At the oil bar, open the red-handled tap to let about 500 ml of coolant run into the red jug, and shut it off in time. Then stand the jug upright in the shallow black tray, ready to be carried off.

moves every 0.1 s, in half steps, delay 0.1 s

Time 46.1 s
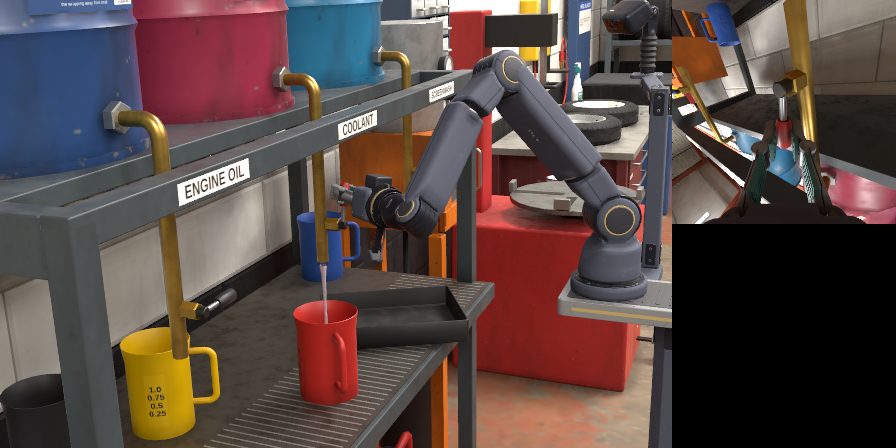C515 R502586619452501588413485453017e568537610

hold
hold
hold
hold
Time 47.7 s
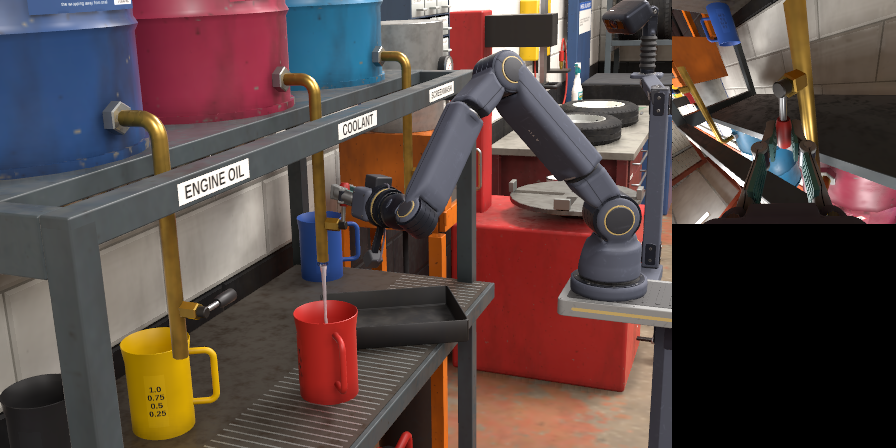C515 R502586619452501588413485453017e568537610

hold
hold
hold
hold
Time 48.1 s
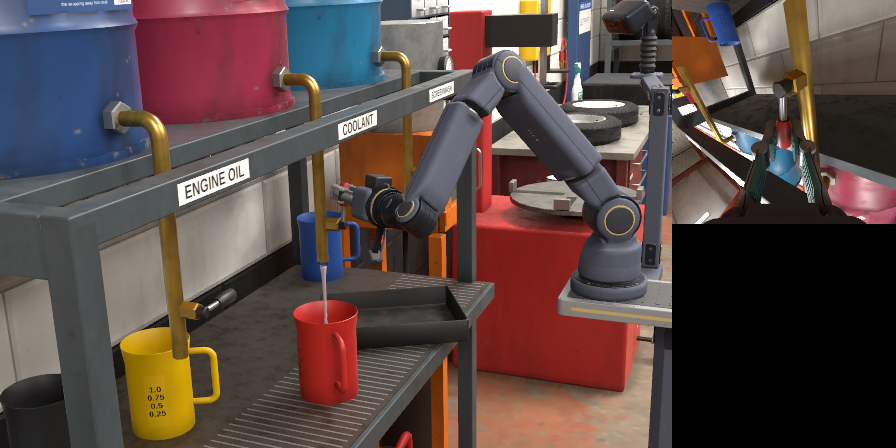C515 R502586619452501588413485453017e568537610

hold
hold
hold
hold
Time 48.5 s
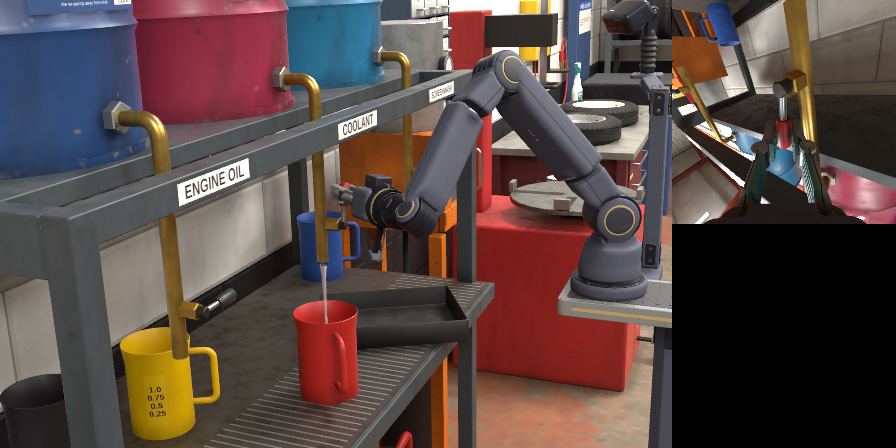C515 R502586619452501588413485453017e568537610

hold
hold
hold
hold
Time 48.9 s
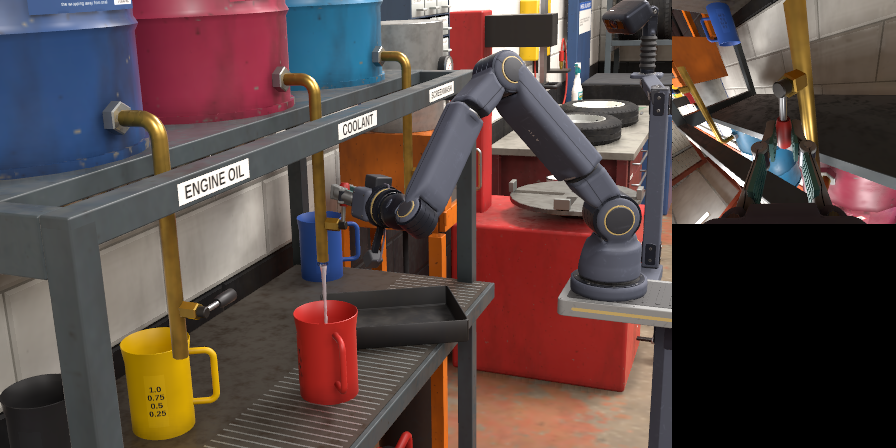C515 R502586619452501588413485453017e568537610

hold
hold
hold
hold
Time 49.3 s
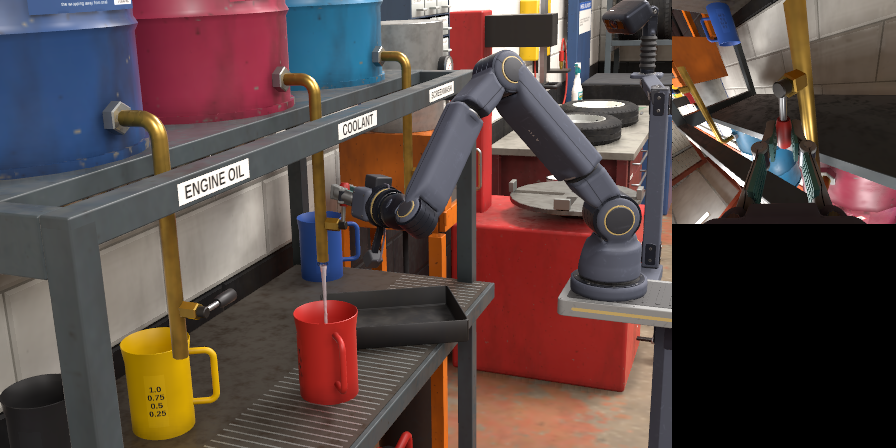C515 R502586619452501588413485453017e568537610

hold
hold
hold
hold
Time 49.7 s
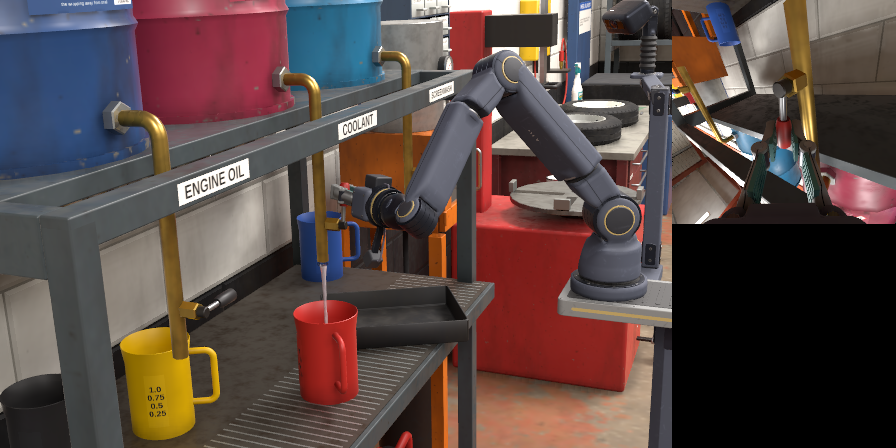C515 R502586619452501588413485453017e568537610

hold
hold
hold
hold
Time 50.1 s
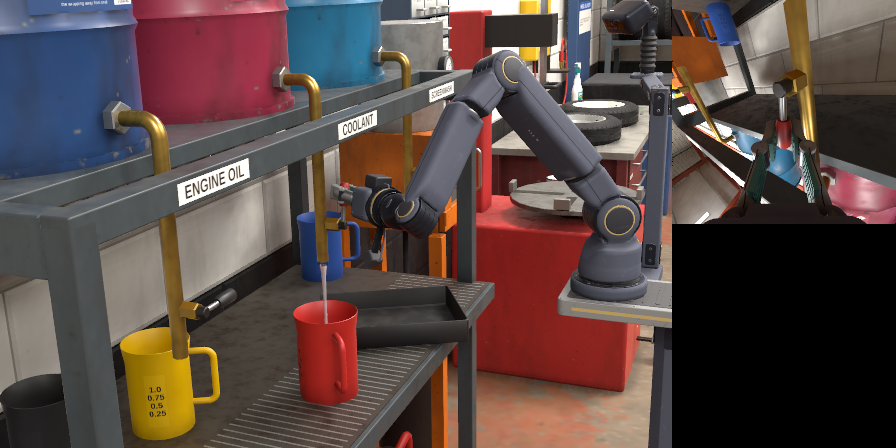C515 R502586619452501588413485453017e568537610

hold
hold
hold
hold
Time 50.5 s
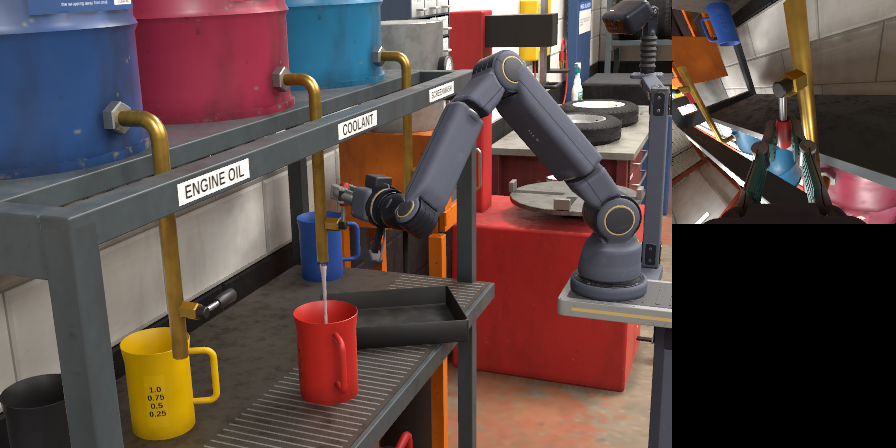C515 R502586619452501588413485453017e568537610

hold
hold
hold
hold
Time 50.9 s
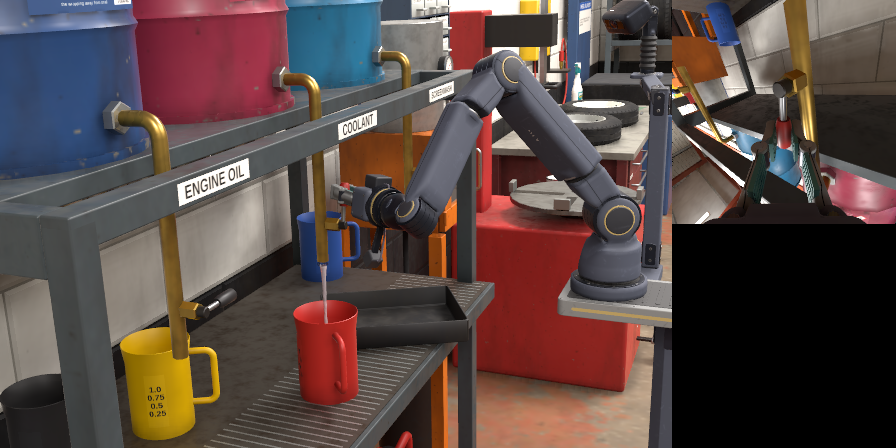C515 R502586619452501588413485453017e568537610

hold
hold
hold
hold
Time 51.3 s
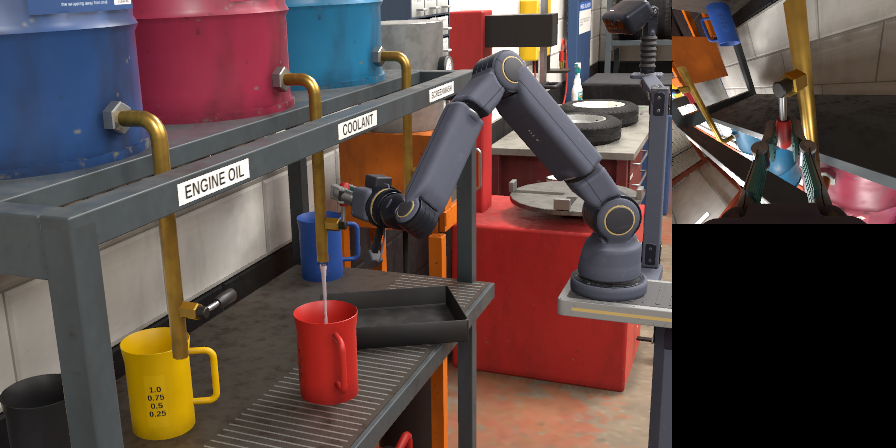C515 R502586619452501588413485453017e568537610

hold
hold
hold
hold
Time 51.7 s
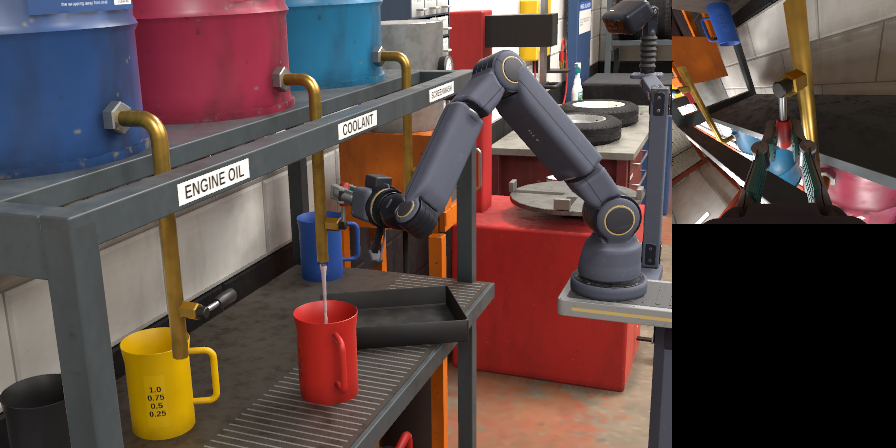C515 R502586619452501588413485453017e568537610

hold
hold
hold
hold
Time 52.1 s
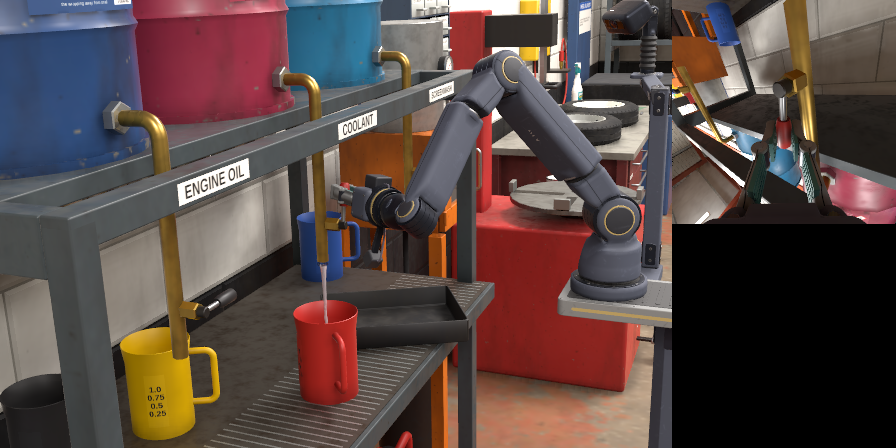C515 R502586619452501588413485453016e568537610

hold
hold
hold
hold
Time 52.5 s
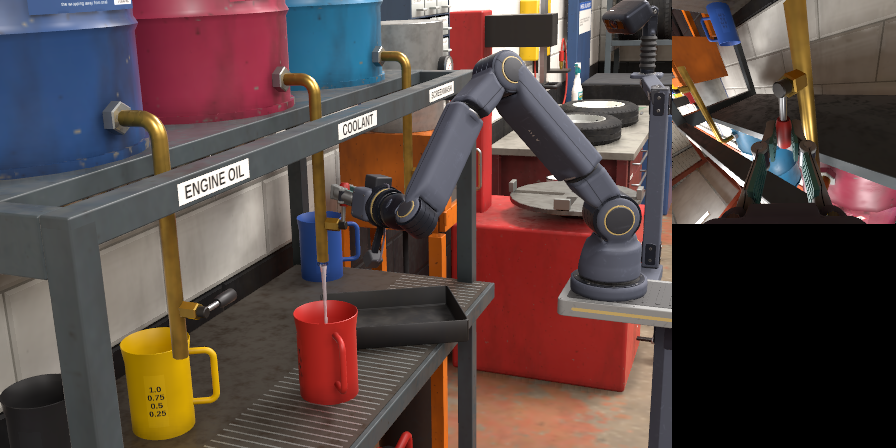C515 R502586619452501588413485453016e568537610

hold
hold
hold
hold
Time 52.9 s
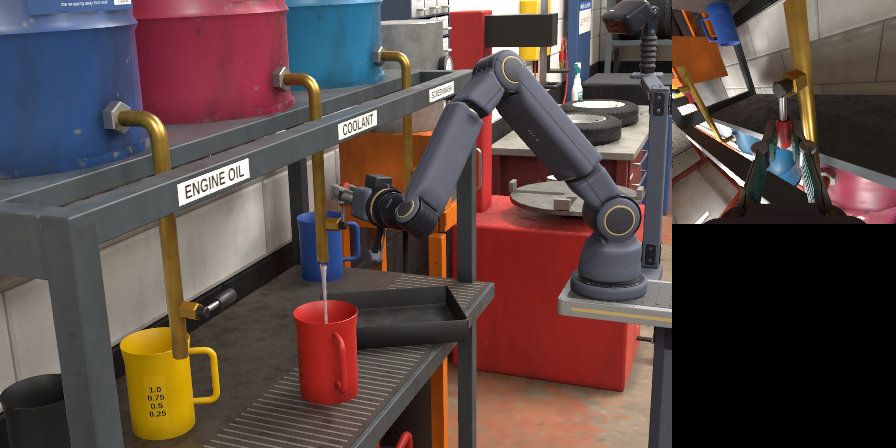C515 R502586619452501588413485453016e568537610

hold
hold
hold
hold
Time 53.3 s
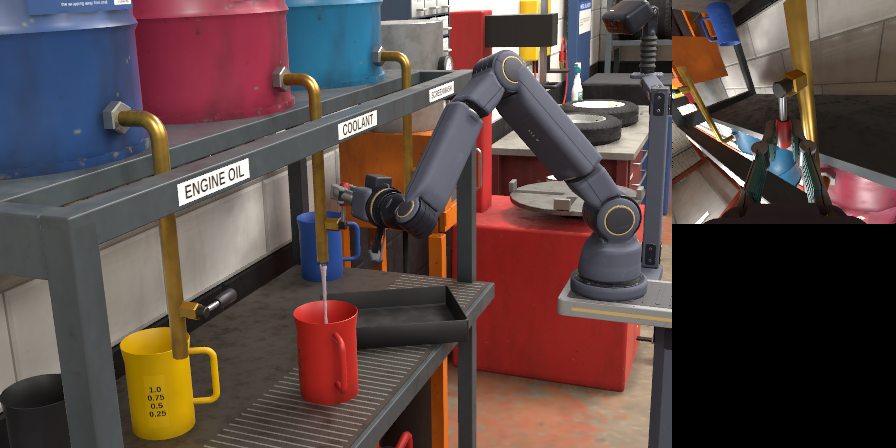C515 R502586619452501588413485453016e568537610

hold
hold
hold
hold
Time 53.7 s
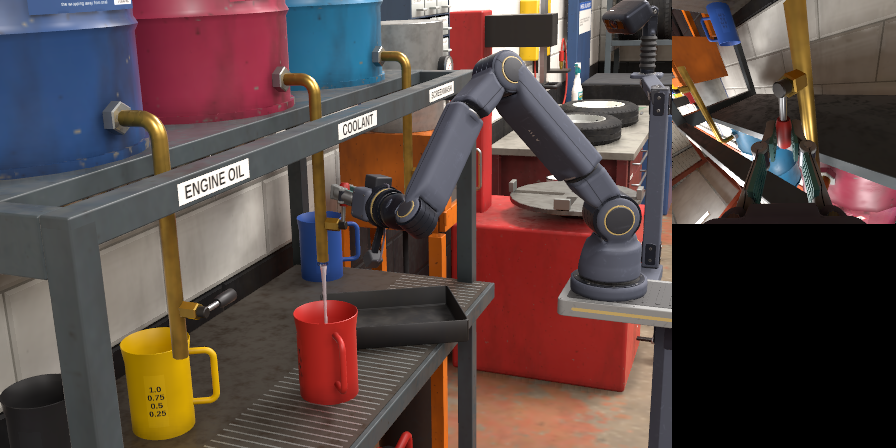C515 R502586619452501588413485453016e568537610

hold
hold
R500504503499498498500
R502506506490498503500e514490499
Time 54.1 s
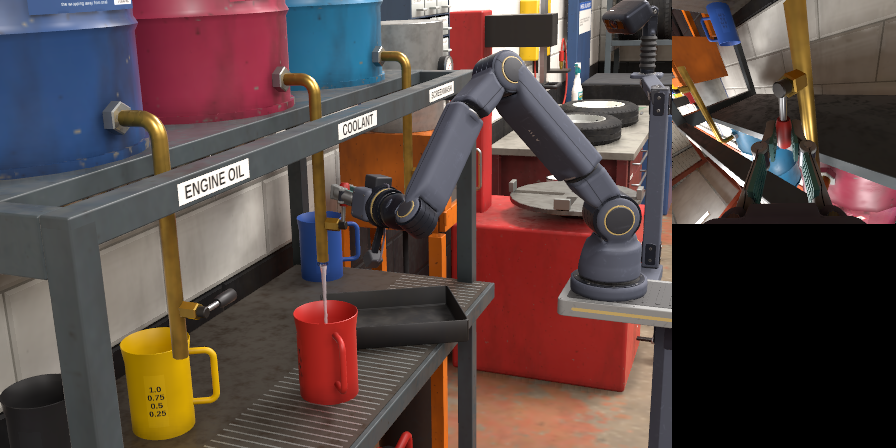C515 R502586619452501588413485453016e568537610

R505508512478498508500e527480498
R507510518468498511500e533474509
R508512519460500515500
R509516521454500520500
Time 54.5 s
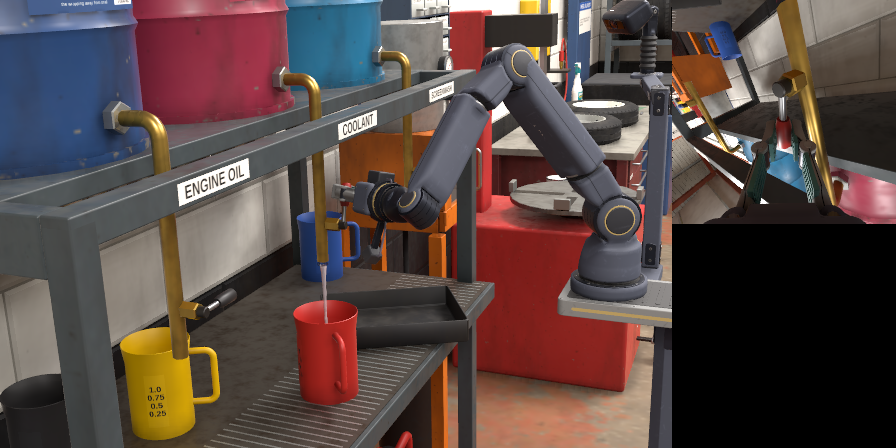C515 R503587620451510587415473455016e573534610

R509518524448500522500
R509522524447498523500
R509524521445498525500
R507528518442500524500
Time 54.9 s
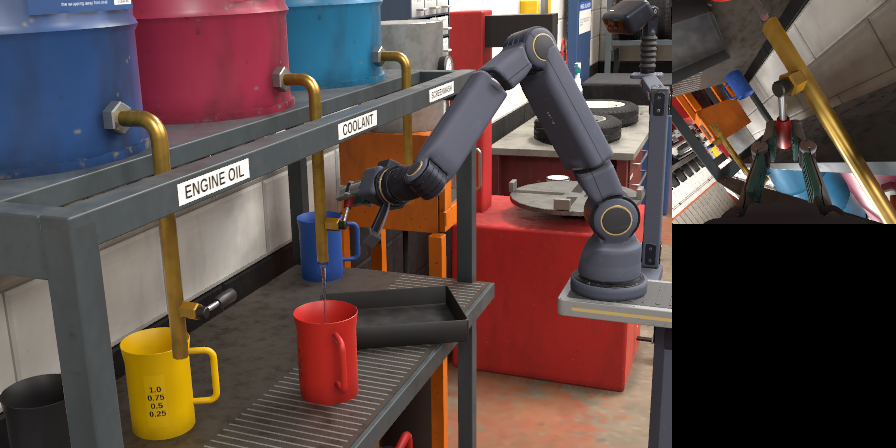C515 R505590625448532579422445470016e583527615

R506528516442500524500
R505528512445500525500
R502528509449500524500
R502526506453500521500
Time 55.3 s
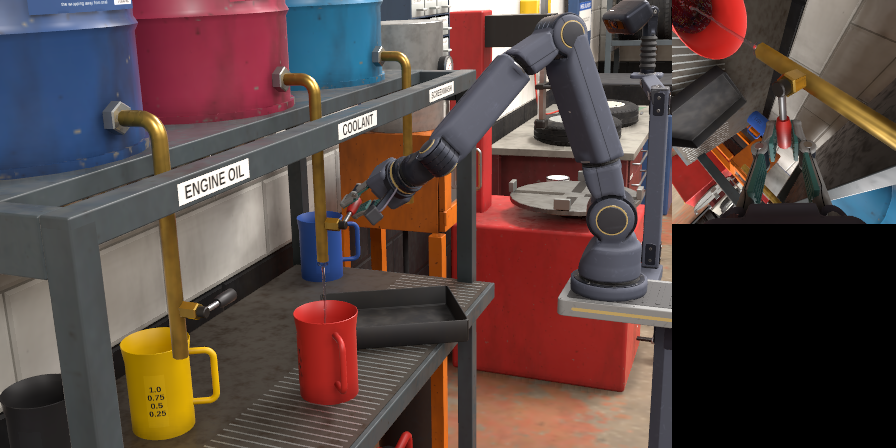C515 R506595628439550562435424498016e596522618

R500522503458498519500
R498518501466498515500
R500514500473500512500
R500508500485500504500
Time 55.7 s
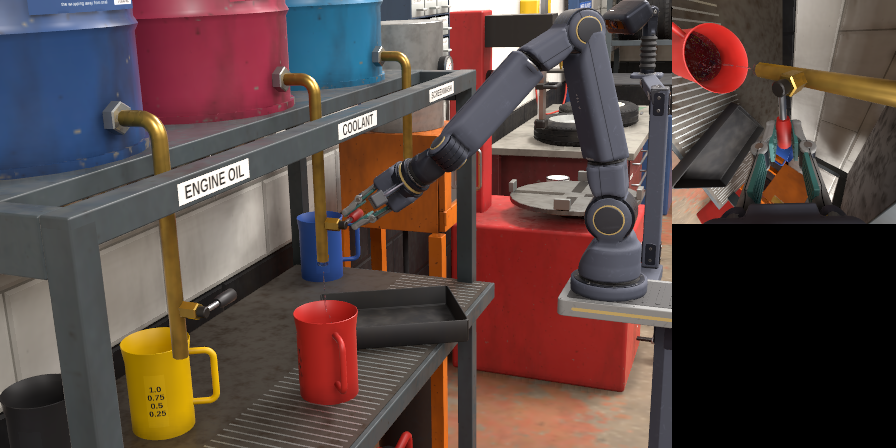C515 R507600629431557544447418523016e603521617

R500506500493500501500
hold
hold
R500506500494502499523
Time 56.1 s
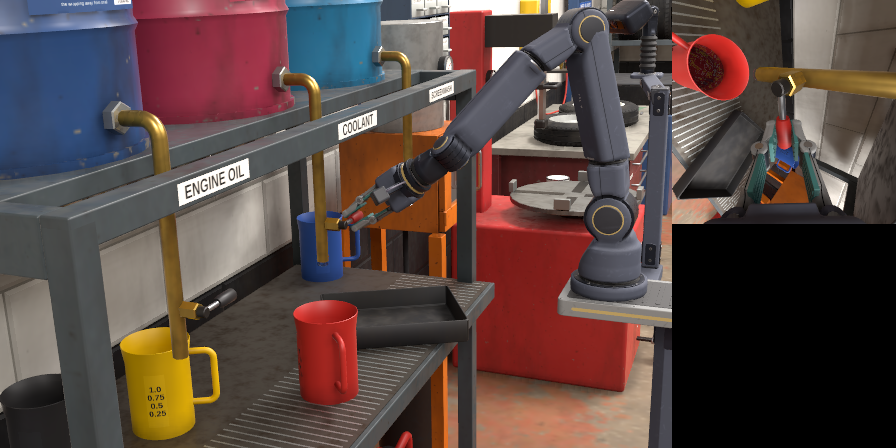C515 R507600629429557541449418526017e604521617

hold
hold
hold
hold
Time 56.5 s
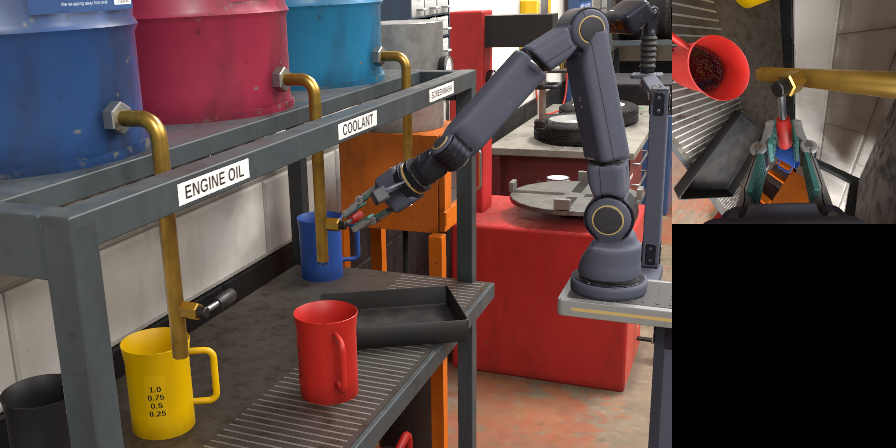C515 R507601629429558541449418527021e604521617

hold
hold
hold
R503496497
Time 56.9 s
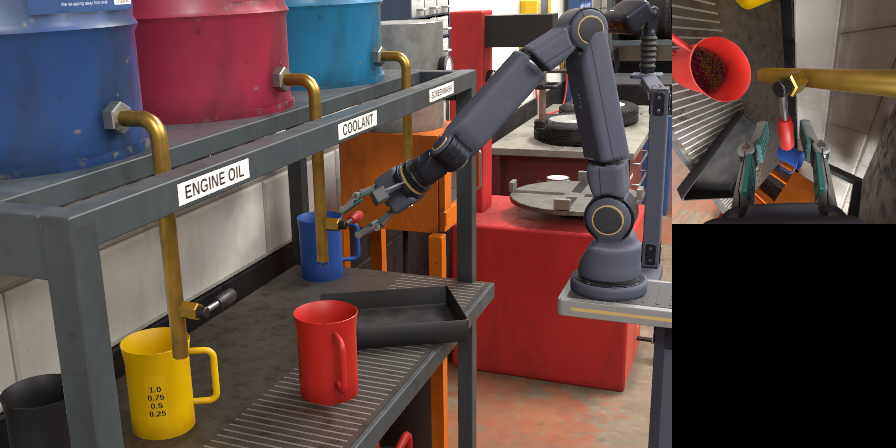C515 R507601629429558540449419528040e604521618

R517488486498506504500
R533482470494512508500
R535488458486522511500
R530500452478532518500
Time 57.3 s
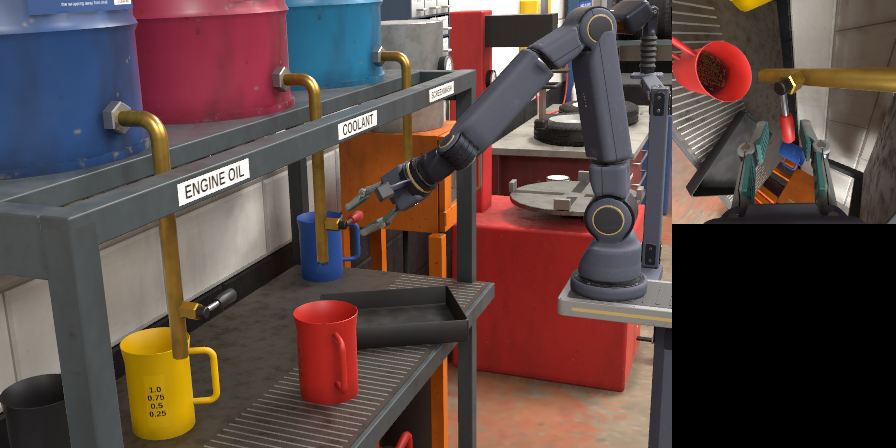C515 R511599626430557542453418532040e608520615

R520514452475538520500
R508522457477540522500
R499526462475540523500
R493530464475540523500
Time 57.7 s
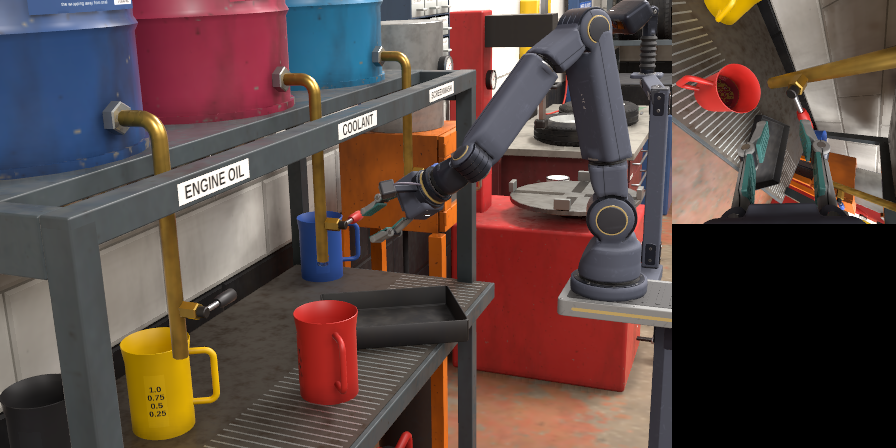C515 R515601615434555551477420556040e602521615

R483534467474540522500
R474536472474538522500
R465540477474538522500
R459542479474538522500e420546494
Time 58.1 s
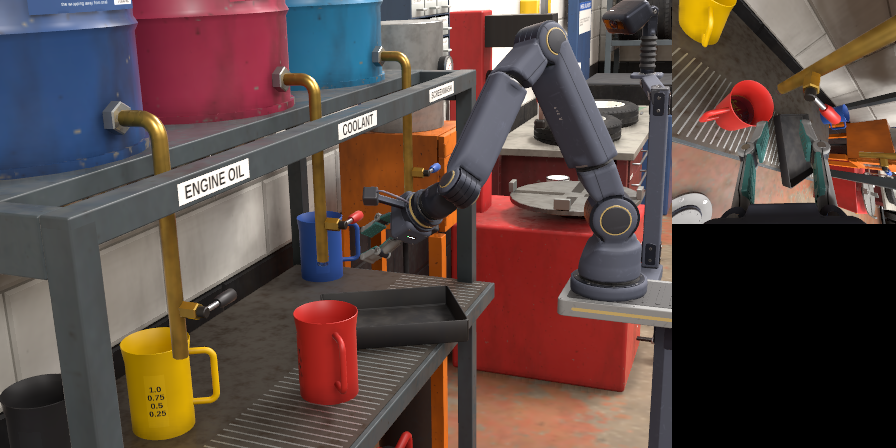C515 R512608608441554560510432572040e584527614

R456546482471538521500
R458548483473538520500
R464550485475540520500
R473550483478540523500
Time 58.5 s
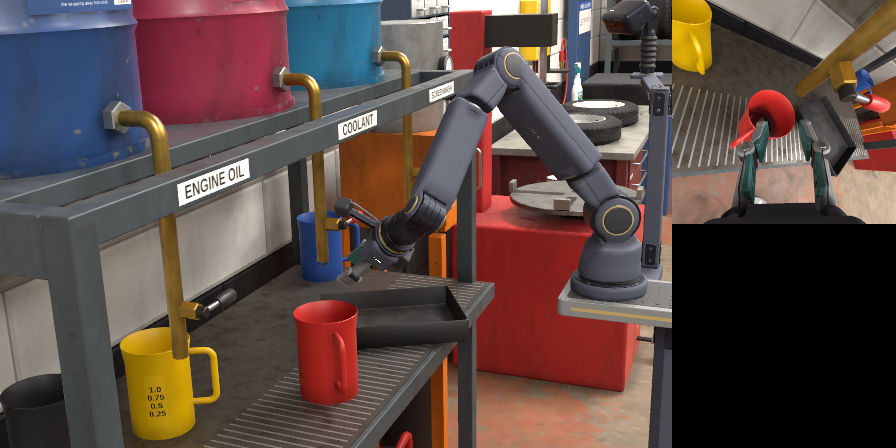C515 R502618604451558565543451576040e567538612

R483550480481540524500
R491552479482540522500
R496552483484542524500
R497554487485542526500
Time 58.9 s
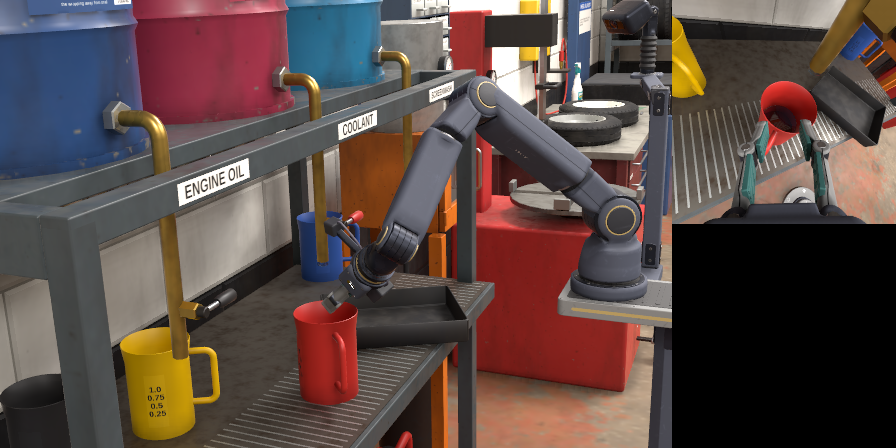C515 R498629600462561570572472564040e557549606

R498560491488540526500e466554481
R498564501489538525500
R497560513492530519500
R494550521495520512500
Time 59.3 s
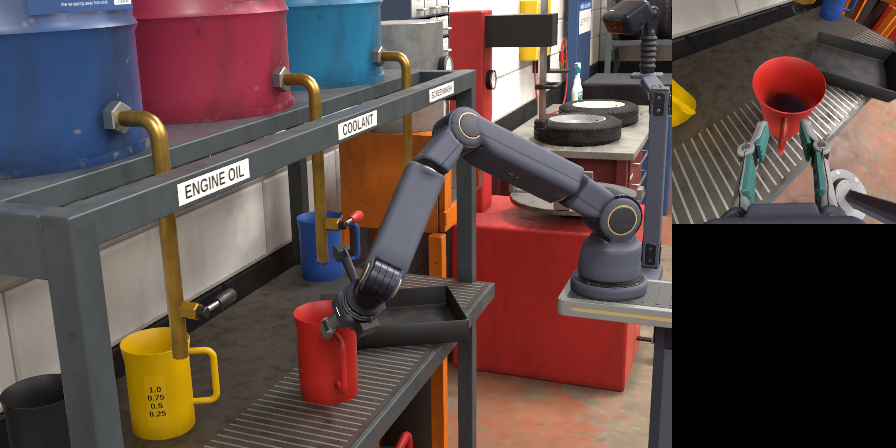C515 R498642599473561574592493539040e549560602

R494536524495510507500
R494524521498504504500
R495512512
hold
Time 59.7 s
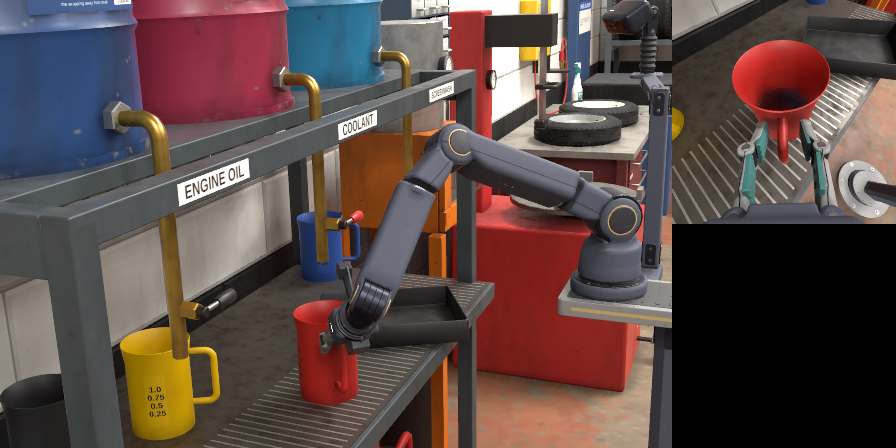C515 R496651603477561575596500529040e546566602

hold
R497500503
R494500505500500500460
R495500507
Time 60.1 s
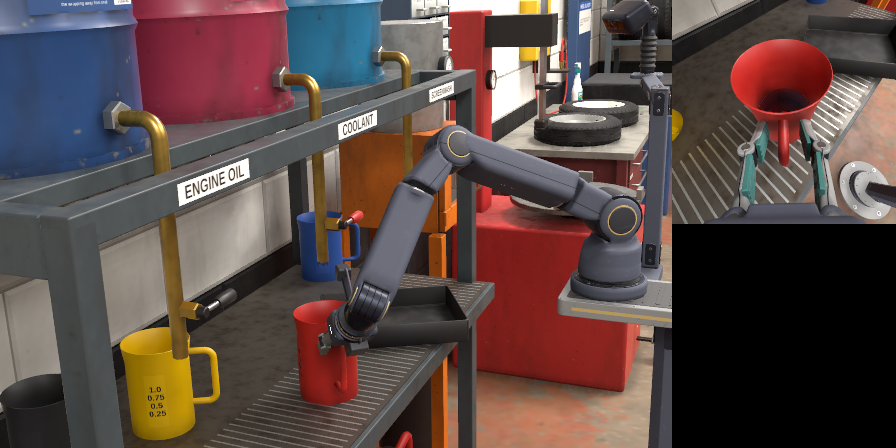C515 R496651604477562575596500529040e546566602

hold
hold
hold
hold
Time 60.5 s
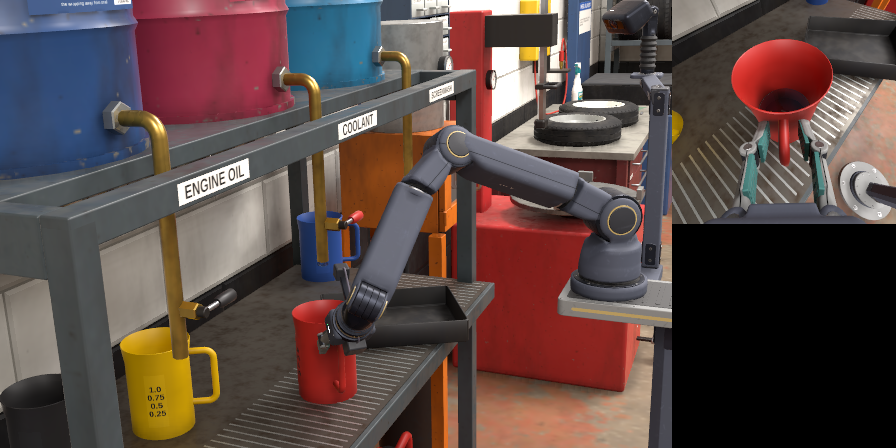C515 R495651604477561575596500529033e546566602

hold
hold
hold
hold
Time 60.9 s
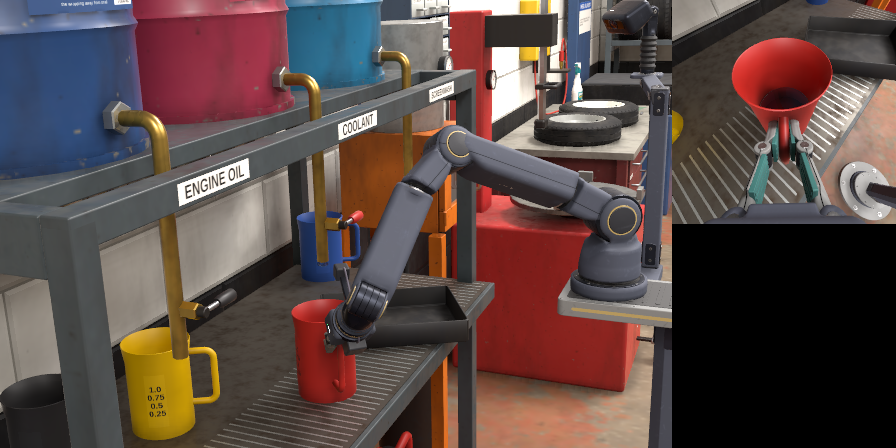C515 R495651604477561575596500529011e546566602

R500498500
R500490500
R500480503
R502466509
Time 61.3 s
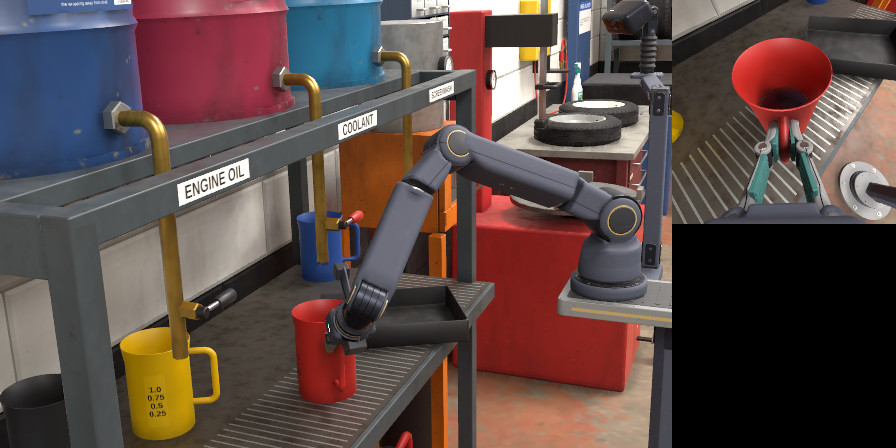C515 R495651604477562575596500529010e546566603

R506462513
R508462516506502501500
R508468516
R506482511
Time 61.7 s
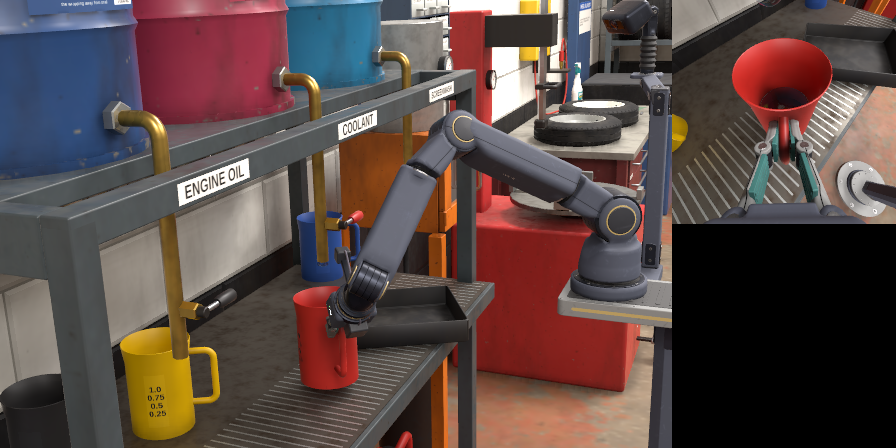C515 R497644607478563575596500529010e549560605

hold
hold
hold
R511490520e504490517
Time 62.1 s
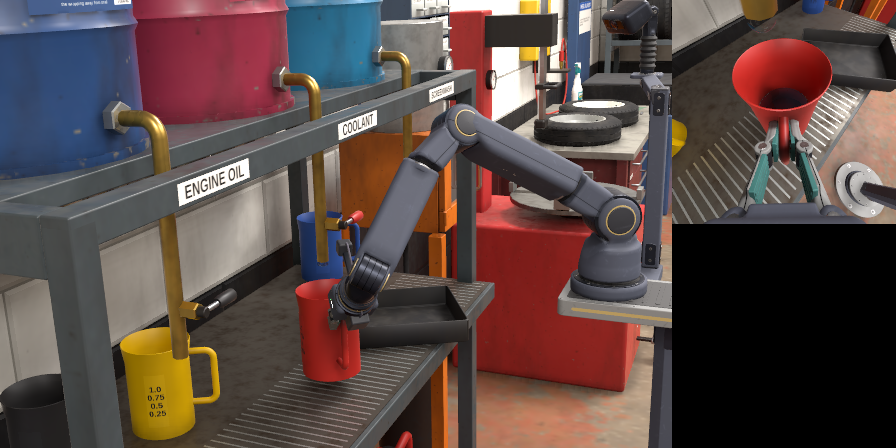C515 R497642608478562575596500528010e550558606

R522482539e514474533
R530478558501502502500e523460538
R534476566
R539474572503502500500
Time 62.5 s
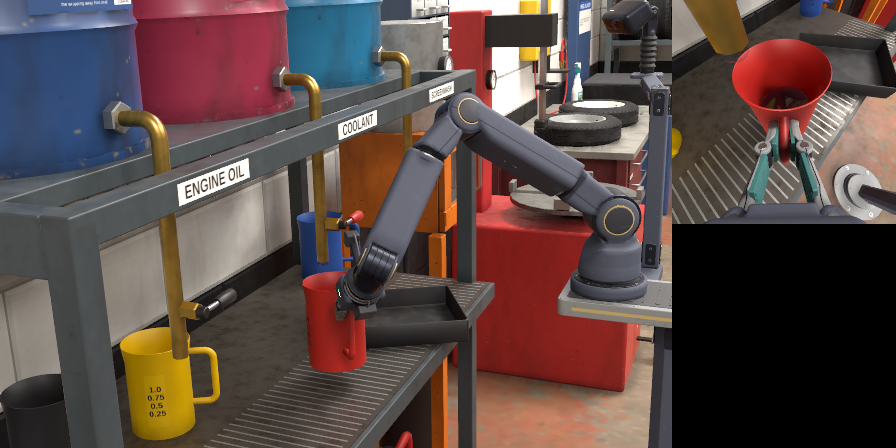C515 R501639616477563574596501529010e553553612

R540476573
R540480576502502499500
R538482575502504499500
R538486575504506499500
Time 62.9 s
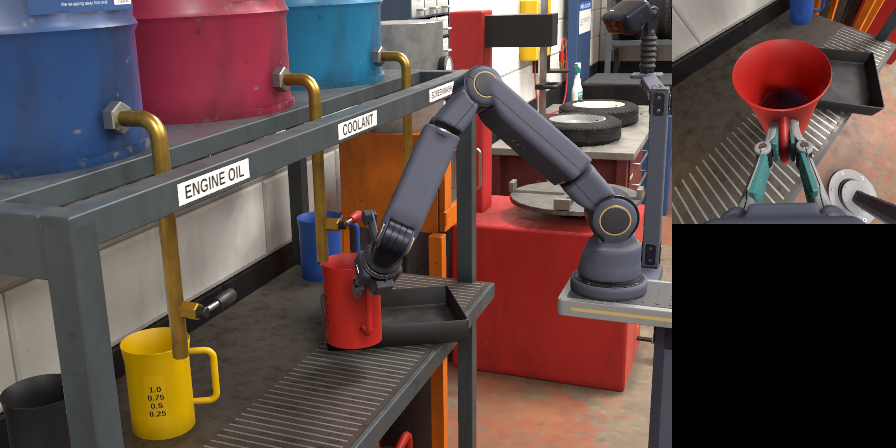C515 R510635632478564573596501528010e562543621

R535488577506506501500
R532492580504506502500e528484534
R531496581503508500500
R528500581504510499500
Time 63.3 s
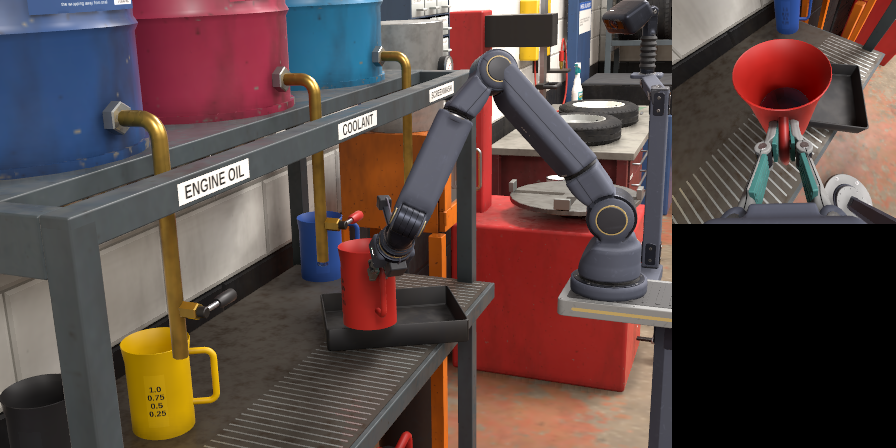C515 R518633649480564574597501525010e569537628

R523502582504510499500
R521512582503510500500
R518520578503510500500
R515534565506510501500
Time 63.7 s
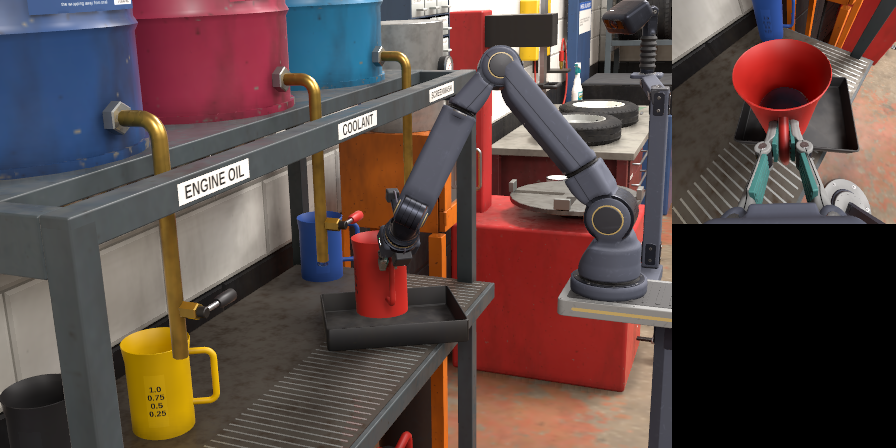C515 R523635668486564575598500518010e572537635

R511544551504508502500
R506544532503506500500
R503536516
R498528504
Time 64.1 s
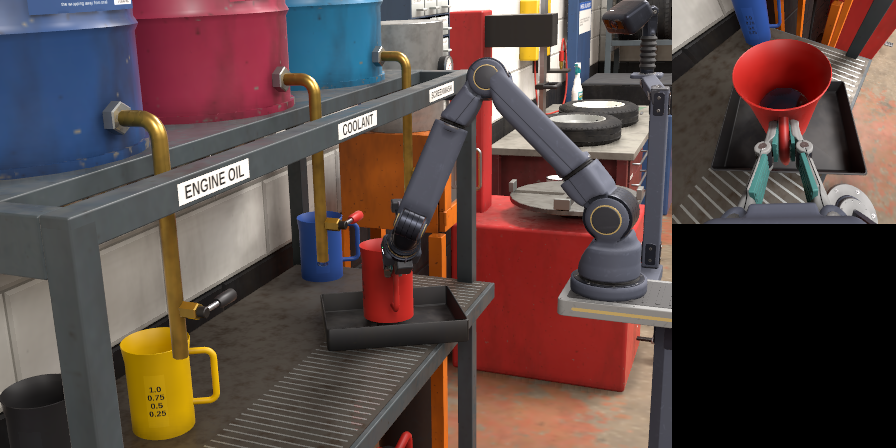C515 R526644680490564577599500512010e568543641

R500522500
hold
R502502499
hold
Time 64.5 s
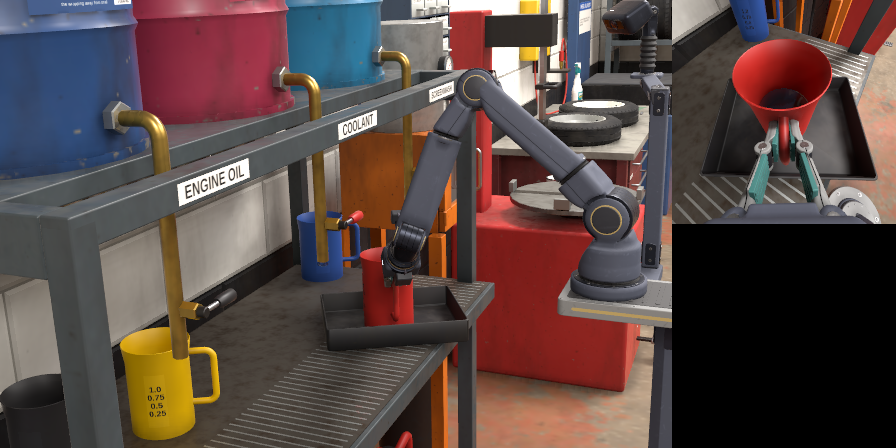C515 R526649680490563577599501512010e564547642

hold
R500502500496500498533
hold
hold
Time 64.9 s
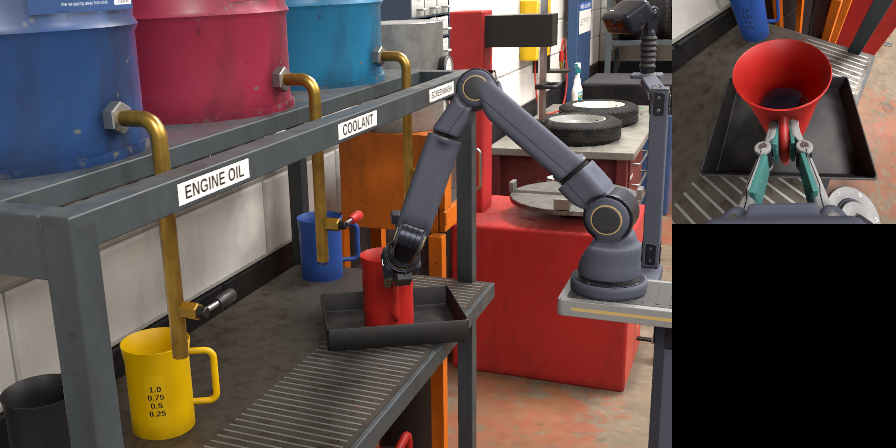C515 R526649680491563577599500512010e565546642

R500502500500500500500
R501500502
hold
hold
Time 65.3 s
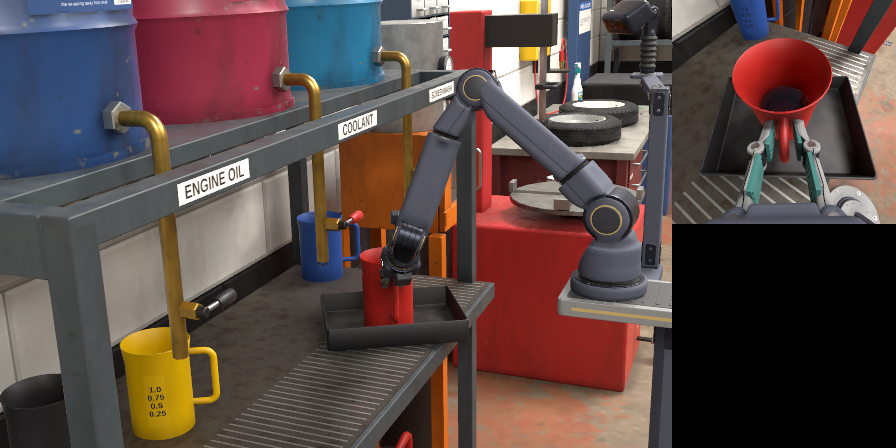C515 R526649680491563577599500512028e564546642

hold
hold
hold
R501492489
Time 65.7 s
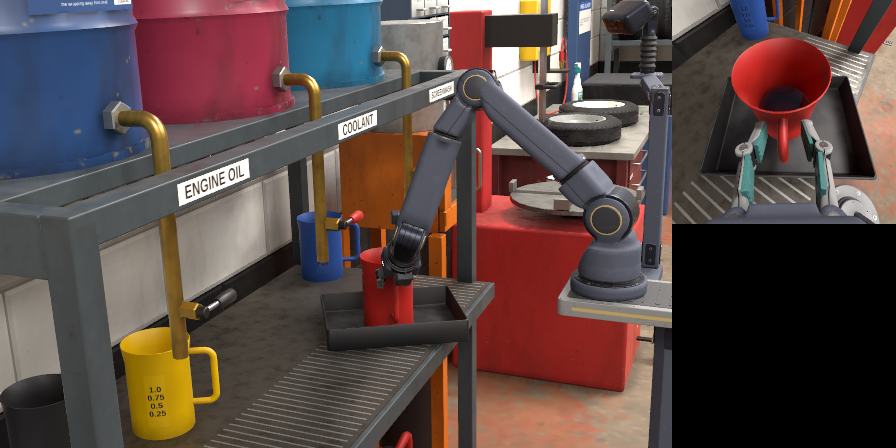C515 R526649680491564577599500512043e565546642

R503478466
R507464445
R508458428
R511460419e518472465
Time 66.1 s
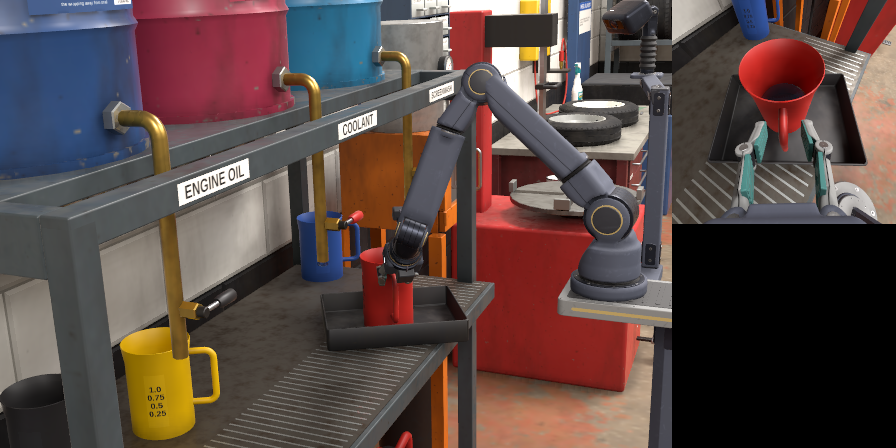C515 R527645674491564577599500512043e567543638

R510464414
R509470423
R509478438
R507488461
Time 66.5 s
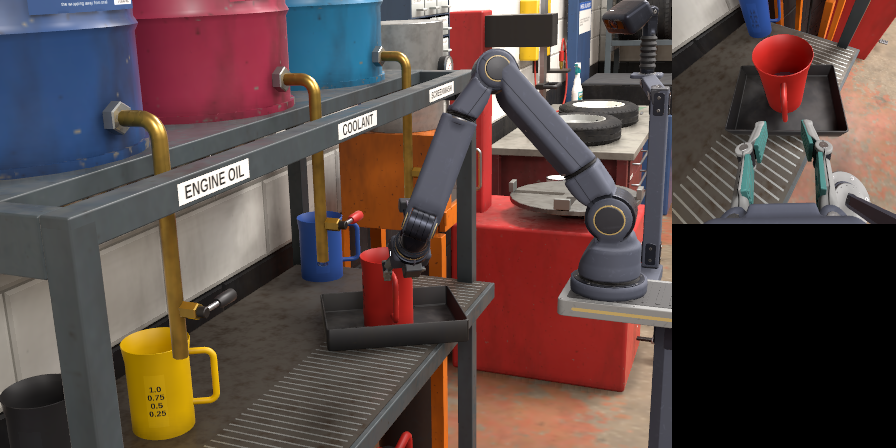C515 R529637656490564577599500512043e570537630

R502496483
hold
hold
hold
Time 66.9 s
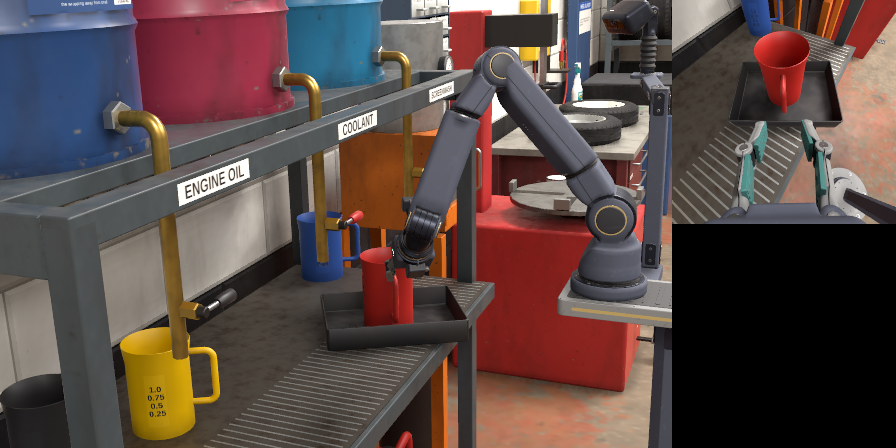C515 R530635651491564577599500512043e570536628

hold
hold
hold
hold
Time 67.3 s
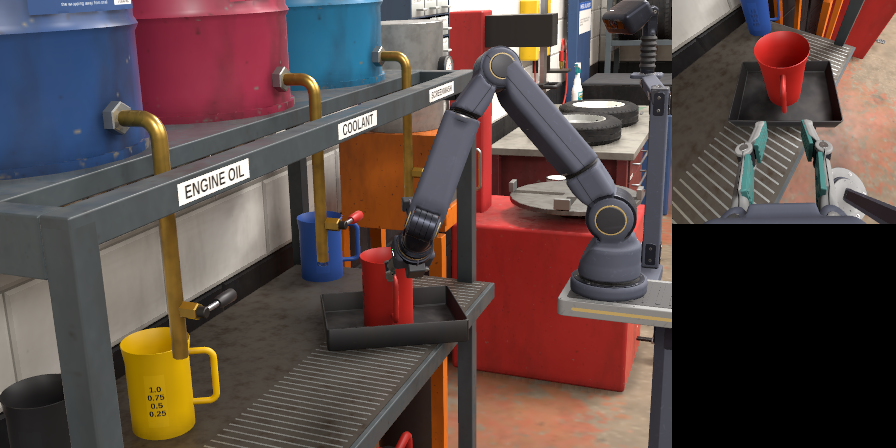C515 R530635651491564577599500512043e570536628

hold
hold
hold
hold
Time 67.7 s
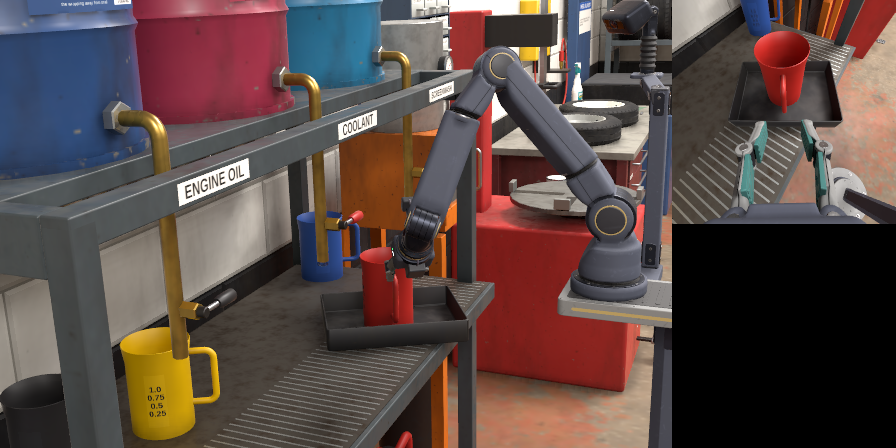C515 R530635651491564577599500512043e570536628

hold
hold
hold
hold
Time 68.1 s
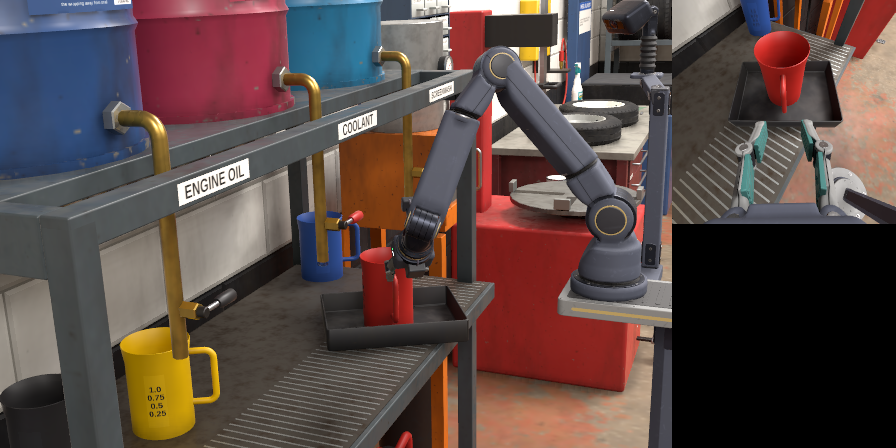C515 R530635651491564577599500512043e570536628

done
